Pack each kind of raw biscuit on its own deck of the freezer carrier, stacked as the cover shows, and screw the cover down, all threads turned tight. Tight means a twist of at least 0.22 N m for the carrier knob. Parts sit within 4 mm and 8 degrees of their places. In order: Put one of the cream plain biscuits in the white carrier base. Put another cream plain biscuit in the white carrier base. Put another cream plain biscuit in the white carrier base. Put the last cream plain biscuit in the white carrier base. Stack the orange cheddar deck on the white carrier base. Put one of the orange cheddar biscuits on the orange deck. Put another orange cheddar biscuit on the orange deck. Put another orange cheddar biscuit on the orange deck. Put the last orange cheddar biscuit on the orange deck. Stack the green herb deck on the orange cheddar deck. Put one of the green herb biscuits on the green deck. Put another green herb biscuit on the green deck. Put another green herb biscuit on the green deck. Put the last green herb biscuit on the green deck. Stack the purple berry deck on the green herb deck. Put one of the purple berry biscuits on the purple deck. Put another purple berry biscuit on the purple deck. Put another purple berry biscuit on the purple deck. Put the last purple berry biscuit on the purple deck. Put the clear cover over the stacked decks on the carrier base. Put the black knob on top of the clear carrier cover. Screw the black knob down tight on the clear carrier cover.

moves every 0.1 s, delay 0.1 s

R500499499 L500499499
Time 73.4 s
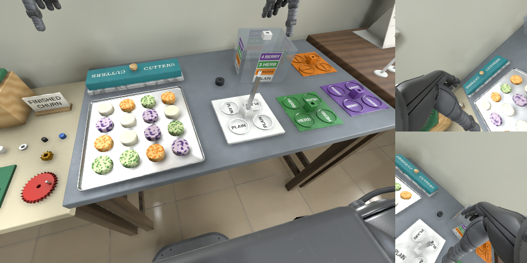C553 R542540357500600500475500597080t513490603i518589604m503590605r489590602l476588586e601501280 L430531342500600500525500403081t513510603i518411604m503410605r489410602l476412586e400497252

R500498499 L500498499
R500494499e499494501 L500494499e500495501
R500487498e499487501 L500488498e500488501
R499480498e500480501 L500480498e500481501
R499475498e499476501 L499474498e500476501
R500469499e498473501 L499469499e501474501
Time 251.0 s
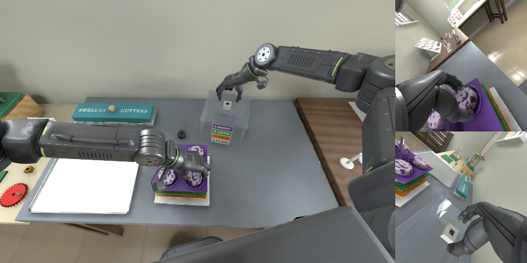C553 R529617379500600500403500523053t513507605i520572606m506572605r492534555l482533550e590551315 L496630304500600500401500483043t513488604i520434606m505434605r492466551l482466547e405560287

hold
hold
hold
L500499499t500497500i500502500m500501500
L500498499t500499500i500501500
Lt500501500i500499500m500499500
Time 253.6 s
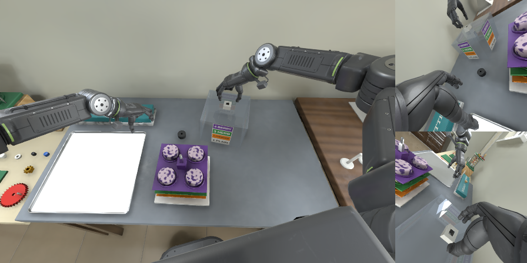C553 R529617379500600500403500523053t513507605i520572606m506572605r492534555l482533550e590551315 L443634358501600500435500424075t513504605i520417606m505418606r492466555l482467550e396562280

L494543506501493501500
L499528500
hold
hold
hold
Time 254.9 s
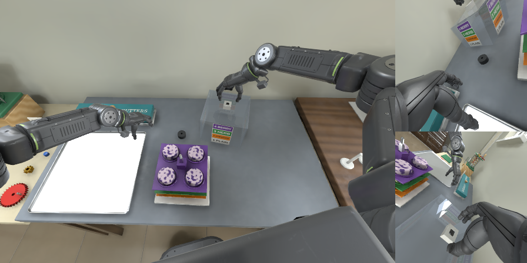C553 R529616379500600500403500523053t513507605i520572606m506572605r492534555l482533550e590552315 L441646360500600501439500421075t513504605i520417606m505418606r492466555l482467550e399568281

R499521499
R500521499t500505500i500495500m500495500
R500514498t500504500i500495500m500495500
Rt500504500i500495500m500495500
Rt499504500i500494500m500495500
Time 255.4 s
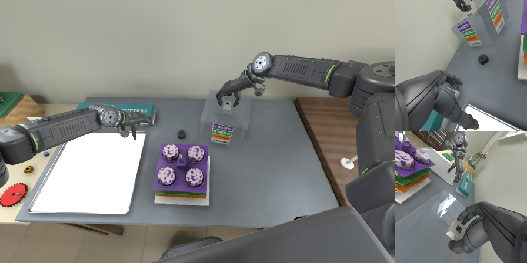C553 R529624379500600500403500523039t513513605i520565606m506565605r492534555l482533550e589556316 L441646360500600501439500421075t513504605i520417606m505418606r492466555l482467550e399568281

Rt499504500i500494500m500495500
Rt500504500i500494500m500495500
Rt500504500i500498500m500497500
Rt500505500m500501500
Rt500501500i499497500m500499500
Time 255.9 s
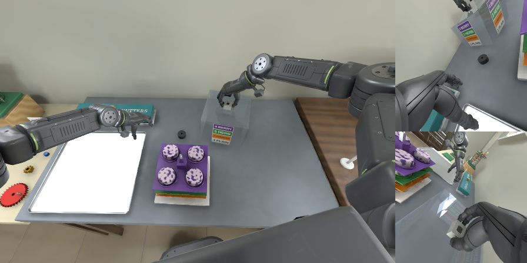C553 R529624379500600500403500523028t513519605i520559606m506560606r492534555l482533550e589556316 L441646360500600501439500421075t513504605i520417606m505418606r492466555l482467550e399568281

Rt501512497i499491498m500493498r500500499l500500499
Rt502522493i498485496m499488496r500500497l501500498
Rt503529489i498483494m499485494
Rl501500498
Rt503529489i498483494m499486494r500500498l501500498
Rr500500498
R499494498r500500498l500500498
R499486498500501500500
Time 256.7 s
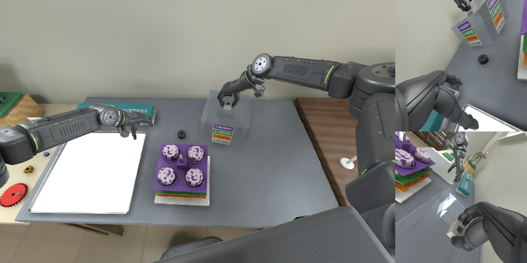C553 R529624378500600500403500523024t512520604i520557605m505557605r492534551l483533547e589556316 L441646360500600501439500421075t513504605i520417606m505418606r492466555l482467550e399568281

R499472498m500486495r500500498l500500498
R499456498501500500500
R499443498500499500500
R499437498500498500500r500501498l500501499e502474498
R499436498500498500500e500474499
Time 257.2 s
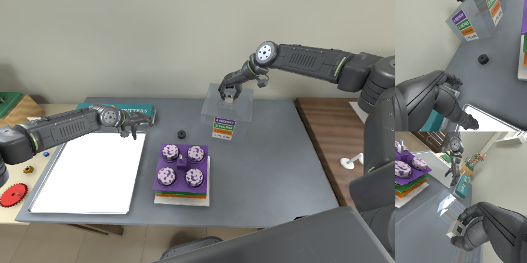C553 R529609378500600500403500523024t512520604i521557605m505557605r492534549l482533545e592548314 L441646360500600501439500421075t513504605i520417606m505418606r492466555l482467550e399568281

R499437498500497500500e498474499
R499437497500497500500
R499437496500497500500
R494440490500497500500r499501499l500501499
R487445481500497500500
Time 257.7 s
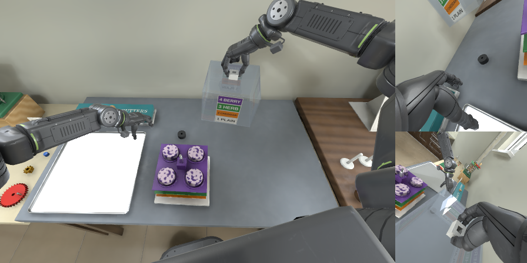C553 R529582378500600501402500519024t512520604i521557605m505557605r492535548l482534544e592538313 L441646360500600500439500421075t513504605i520417606m505418606r492466555l482467550e399568281

R479456470500497500500e500479495
R472471459500497500500
R468484452499497500500
R466493449499497500500
R465497448499496500500
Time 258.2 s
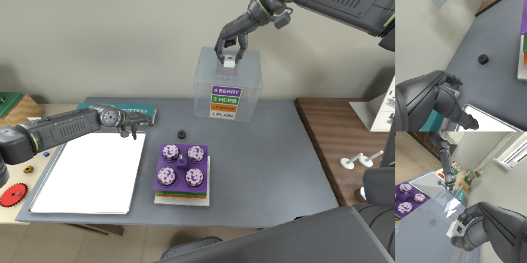C553 R519568363500600501401500514024t512520604i521557605m505557605r491536547l482535543e594531309 L441646360500600501439500421075t513504605i520417606m505418606r492466555l482467550e399568281

R465499448500496500500e499492498
R465499448e497490499
R465500448500497501500e493488501
R464499447499497501500e490488503
R464499447499497501500e485486505
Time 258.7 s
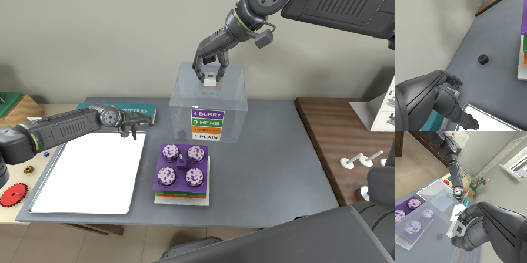C553 R504568341500600501400500509024t512520604i521557605m505557605r491536547l482535543e593527309 L441646360500600501439500421075t513504605i520417606m505418606r492466555l482467550e400568281

R464500448499497500500e482484506
R465501448499497500500
R468506453
R475513462500498501500
R483515474
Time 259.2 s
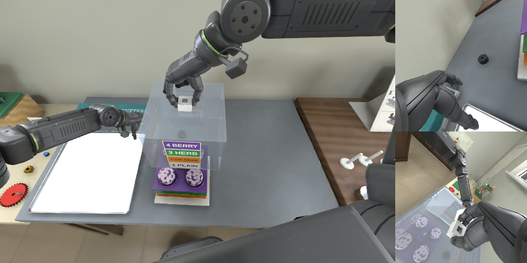C553 R489569320501600500400501506024t512520604i521557605m505557605r491536547l482535543e585520311 L441646360500600501439500421075t513504605i520417606m505418606r492466555l482467550e400568281

R492510486
R497504494
hold
hold
hold
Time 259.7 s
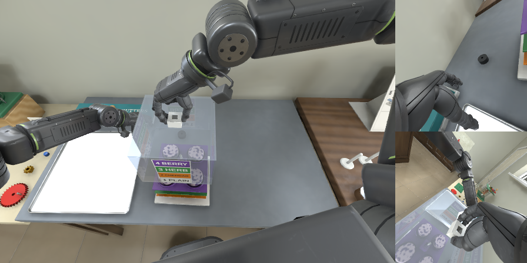C553 R486573315500600500400500505024t512520604i521557605m505557605r491536547l482535543e583520312 L441646360500600501439500421075t513504605i520417606m505418606r492466555l482467550e400568281

hold
R500509498
R500521499e495504504
R500532499501500500500
R500536499502501500500
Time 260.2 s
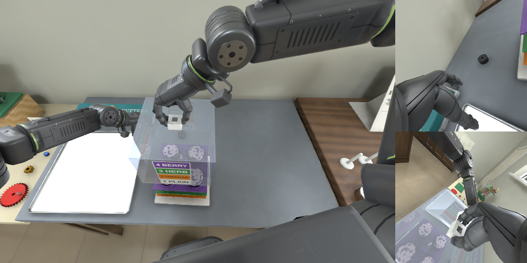C553 R486578316500600500400500505024t512520604i521557605m505557605r491536547l482535543e582521313 L441646360500600501439500421075t513504605i520417606m505418606r492466555l482467550e400568281

R500539498
R500539498
R500540498
R500539498
R500539498e490518510
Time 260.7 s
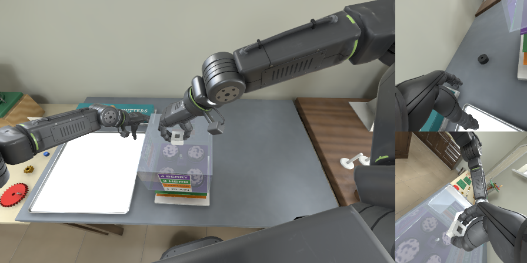C553 R486596316500600502400500506024t512520604i521557605m505557605r491536547l482535543e579528318 L441646360500600501439501421075t513504605i520417606m505418606r492466555l482467550e400568281

R501538498
R501533498
R501528498
R500521498
R500517498
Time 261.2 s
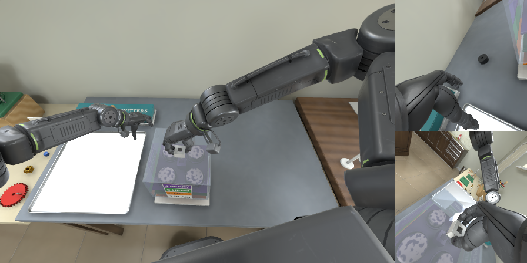C553 R486611316500600502400500505024t512520604i521557605m505557605r491536547l482535543e577537321 L441646360500600501439501421075t513504605i520417606m505418606r492466555l482467550e400568281

R500515498
R500515498
R500515498
R501514498
R501509499
